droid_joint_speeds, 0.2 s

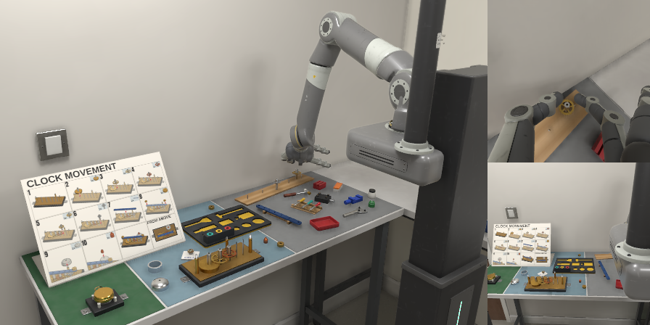R joints 9 63 9 110 57 -59 89, 688 -136 959, 62 -48 -62, -59 -81 3, 19, tips 0 -23 176, 30 125 157, 0 20 179, -30 125 157. Torso joints 982. Camera -691 1082 1599, 78 -53 -34, -56 -83 0

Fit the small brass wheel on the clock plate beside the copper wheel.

[0.00, 0.03, 0.00, -0.02, -0.01, -0.01, 0.02, 0.87, 0.000, 0.000, 0.000, 0.000, 0.000, 0.000, 0.000, 0.000, 0.000, 0.000, 0.000, 0.000, 0.000]
